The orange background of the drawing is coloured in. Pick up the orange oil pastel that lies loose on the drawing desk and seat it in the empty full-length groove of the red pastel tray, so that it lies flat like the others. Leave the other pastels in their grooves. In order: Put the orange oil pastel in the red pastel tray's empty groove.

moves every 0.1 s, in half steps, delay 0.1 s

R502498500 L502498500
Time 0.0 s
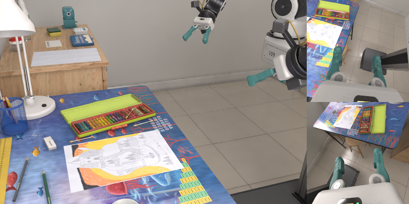C526 R539578545452560436421504562072e598481552 L562566416469562572593504537072e620483422

R496500493502502500500
R485502484504504499500
R466508463509508498500
R443516440515512498500
R427522422517514498500
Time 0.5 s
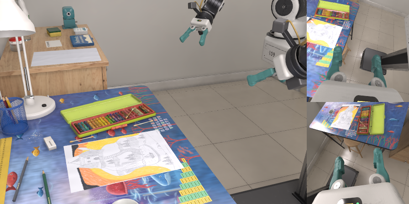C526 R534579541451563440424502565072e597481551 L562566417469562572593504537072e620483422

R424524417517514498500
R423526419517514498500
R423528419517514498500
R427530420516516500500
R427534420517516498460
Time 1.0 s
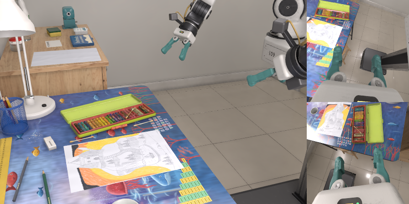C526 R512588518445572457433493574072e584485545 L562566417469562572593504537072e621483422

R429538421517516498460e434532434
R429540421517514498460e437534398
R429542421519514499500e445540373
R428544424519514499500e456550370
R430548427519514499460e463564375
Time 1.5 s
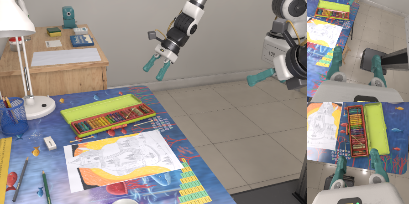C526 R494599499444579475441484579033e570495522 L562566416469562572593504537072e621482422

R431550429518514500500
R432556432518516500500
R433564436518516500500
R443566447516516500500
R456562462516514500500
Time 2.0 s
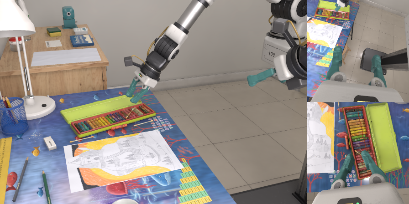C526 R478614482443582494451472583018e561517503 L562566416469562572593504537072e621483422

R472546479515512499500
R486530490510508500500
R495516497506506501500
R498508500
hold
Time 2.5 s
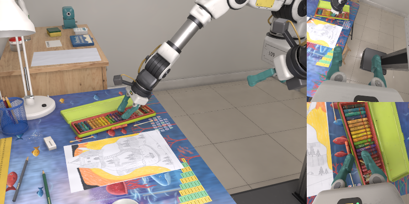C526 R474622479444582504457466583018e559528499 L562566416469562572593504537072e621483422

R500498502500500500500
hold
hold
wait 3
R503498503
R503496503
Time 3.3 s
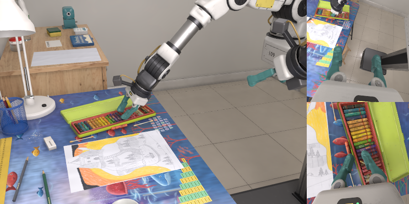C526 R474622479444582504457466583018e559529499 L562566416469562572593504537072e621483422

hold
hold
hold
R494510500
R490520500
R492524500
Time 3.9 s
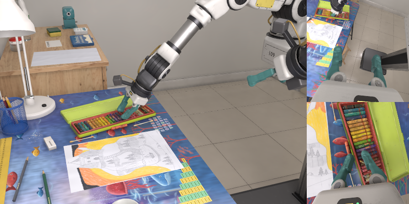C526 R473622479444582504457466583018e559529499 L562566416469562572593504537072e621483422

R498518500
R502512500
R502506500
R506502491
R511500482
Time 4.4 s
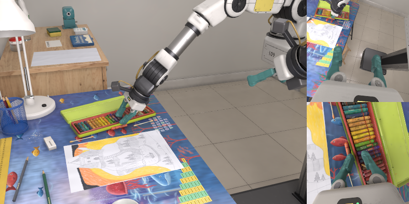C526 R472627479443582504457466583018e558534499 L562566416469562572593504537072e621483422

R515502475
R515504473
R515508475
R514508479498500500500
R509504490489500493500
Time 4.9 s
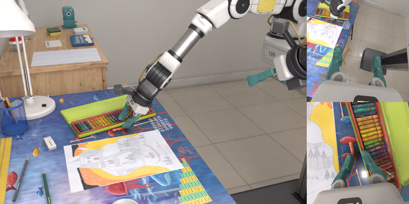C526 R475628472444583504457466583018e560535496 L562566416469562572593504537072e621483422

R505498497478500488500
R501494502471500485500
R501492502469500484500
R502490500470500486500
R502490499472500487495
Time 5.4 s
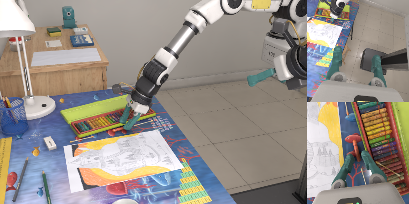C526 R476628471452587490455485588018e555534506 L562566416469562572593504537072e621483422

R502492499480500491500e485510552
R500494502e490512539
Re496508516
hold
hold
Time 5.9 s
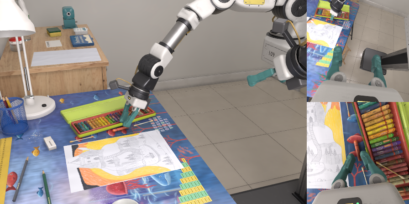C526 R476627471457588478454500589013e552535516 L562566416469562572593504537072e621483422

hold
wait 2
R502506499
R502514499
R502518499500498500500
R502514500
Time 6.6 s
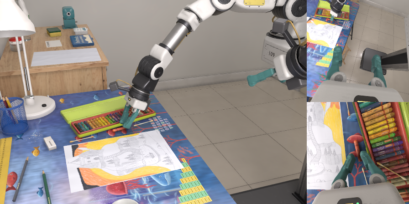C526 R476629471457588478454500589013e552537515 L562566416469562572593504537072e621483422

hold
R501502502
hold
R502500500500500500495
hold
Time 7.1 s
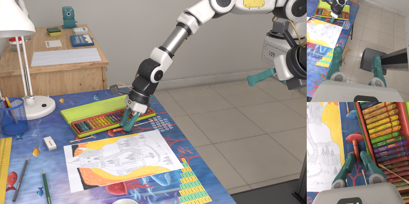C526 R476630471458588478453500588013e552538515 L562566416469562572593504537072e621483422

hold
hold
R501494502500500500497
R501486502
R501474502
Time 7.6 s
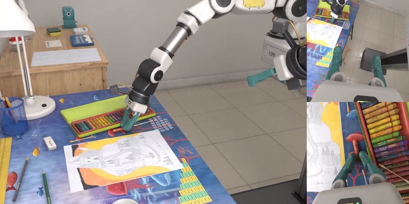C526 R476630471458588478453500588008e552537516 L562566416469562572593504537072e621483422

R502462500
R503456503496506499500
R504460507493514496500
R503470511493516496500
R502484507495512497500
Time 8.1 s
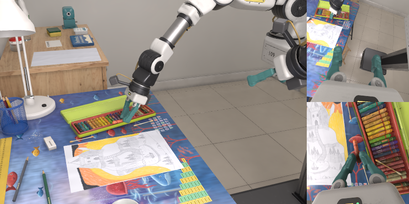C526 R476621472458588478459503591008e553529517 L562566416469562572593504537072e621483422

R503492503
hold
hold
hold
R504492507494510499500
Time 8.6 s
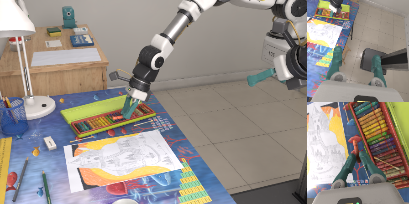C526 R477620472458588478462505592008e553529517 L562566416469562572593504537072e621483422

R509486515489522495500
R514480526482538491500
R518478533478548488500
R521480538477554486500
R523484541477556484500
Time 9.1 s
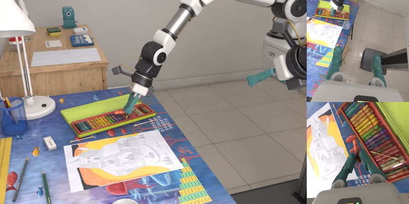C526 R479617477457588478489519598008e555520519 L562566416469562572593504537072e621483422

R524488543482558481500
R524492543486558480500
R524496543491558479500
R526502544497558479500
R526508544506556477500
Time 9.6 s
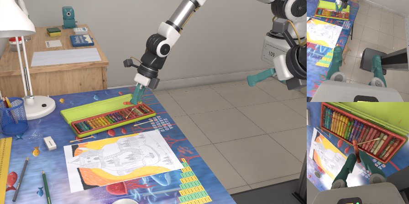C526 R485615488463592487540529587008e558514518 L562566416469562572593504537072e621483422

R524516543513556474500
R522524536518554476500
R519532530522550477500
R514528520521540481500
R508520510518526486500
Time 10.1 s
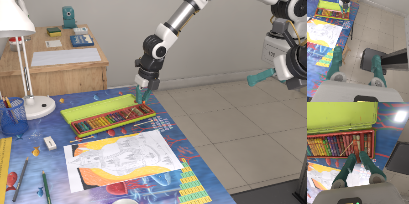C526 R490621497482598512579507560008e557521509 L562566416469562572593504537072e621483422

R503516503
R502516500504504499500
R501512502
R501506502500500500500
hold
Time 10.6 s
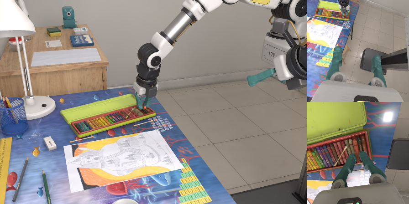C526 R490625498487597520584500554008e556526507 L562566416469562572593504537072e621483422

R502500500
hold
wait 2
R500502500
R500506500
R502506500
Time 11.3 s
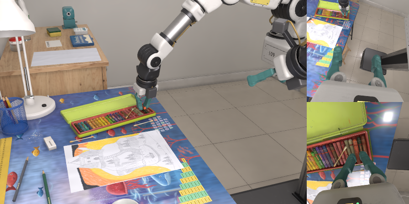C526 R490625497487597519584500554008e556527507 L562566416469562572593504537072e621483422

R501504502500500500507
hold
hold
hold
hold
